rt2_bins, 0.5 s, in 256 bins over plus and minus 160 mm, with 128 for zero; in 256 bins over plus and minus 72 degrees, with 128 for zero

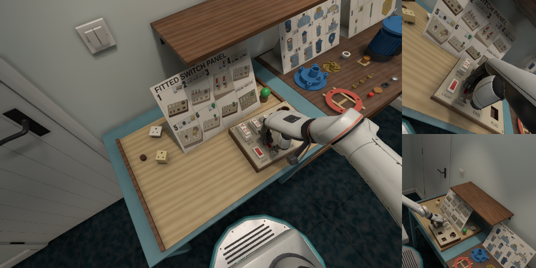R 449 -182 82, 0 -1 -100, 100 1 0, 14, tips 21 47 177, 34 84 178, 8 80 176, -14 57 94, -31 56 84. Base. Camera 262 146 701, 49 -17 -85, -46 -89 -9

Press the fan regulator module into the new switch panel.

0 129 111 157 128 128 128 215 129 127 128 128 131 128 128 125 125 128 128 128 128 128 128 128 128 128
